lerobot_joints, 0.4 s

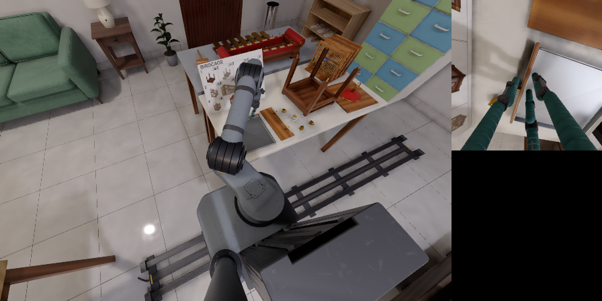R joints -17 57 67 63 -16 58 156, 573 -267 24, 0 0 -100, -54 -84 0, 35. Torso joints 707. Base. Camera 1 141 803, 45 -20 -87, -41 -91 0
{"j1.pos": -16.5, "j2.pos": 57.3, "j3.pos": 67.0, "j4.pos": 63.3, "j5.pos": -15.6, "j6.pos": 58.4, "j7.pos": 156.2, "grip.pos": 27, "t1.pos": 706.6, "forward.pos": 0.0, "left.pos": 0.0, "turn_left.pos": 0.0}

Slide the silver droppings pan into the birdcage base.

{"j1.pos": -16.8, "j2.pos": 57.4, "j3.pos": 67.5, "j4.pos": 63.2, "j5.pos": -15.3, "j6.pos": 57.6, "j7.pos": 156.5, "grip.pos": 0, "t1.pos": 706.6, "forward.pos": 0.0, "left.pos": 0.0, "turn_left.pos": 0.0}
